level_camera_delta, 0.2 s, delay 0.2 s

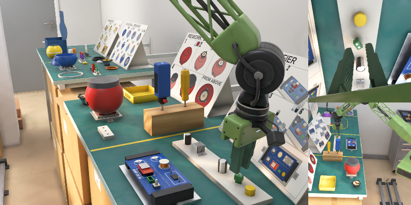R 185 367 634, -8 99 11, -80 0 -60, 23. Base. Camera 1333, 0 31 95, 100 1 0

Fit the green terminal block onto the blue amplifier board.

R502501502489473490500 B500500500
